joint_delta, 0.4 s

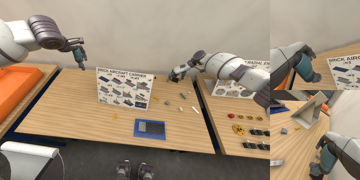R joints 85 41 -89 59 -57 65 92, 773 -283 80, -1 0 -100, -3 100 0, 40, tips 22 16 145, 22 100 147, 8 54 93. L joints 121 79 -108 129 54 -75 76, 588 386 350, 0 0 -100, -93 -36 0, 69, tips 21 -13 153, 30 -103 155, 6 -102 154. Torso joints 529. Base. Camera 149 9 734, 58 7 -81, 12 -99 0

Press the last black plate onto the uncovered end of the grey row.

R481455516374513438550501t500500500i500500499m500500499 L500500500500500500500499t500500500m500500500 B500500500
